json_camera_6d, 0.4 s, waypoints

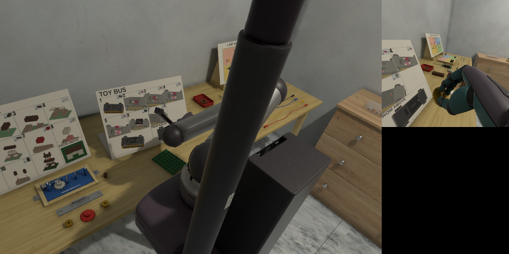R -36 -12 1114, -24 19 95, 73 -62 30, 9, tips 15 34 124, 24 58 125, 6 58 125, -10 43 56, -22 42 51. Base. Camera 1621, 14 -78 -61
{"arm": {"position": [-0.036, -0.012, 1.114], "rotation": [-0.645, -0.764, -0.006, 0.727, -0.616, 0.303], "gripper": 0.009, "thumb": [0.015, 0.034, 0.124], "index": [0.024, 0.058, 0.125], "middle": [0.006, 0.058, 0.125], "ring": [-0.010, 0.043, 0.056], "little": [-0.022, 0.042, 0.051]}, "base": [0.000, 0.000, 0.000]}

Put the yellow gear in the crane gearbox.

{"arm": {"position": [-0.117, 0.037, 1.064], "rotation": [-0.862, -0.494, -0.114, 0.392, -0.792, 0.468], "gripper": 0.000, "thumb": [0.015, 0.044, 0.121], "index": [0.022, 0.051, 0.123], "middle": [0.006, 0.054, 0.124], "ring": [-0.011, 0.042, 0.056], "little": [-0.022, 0.042, 0.051]}, "base": [0.000, 0.000, 0.000]}
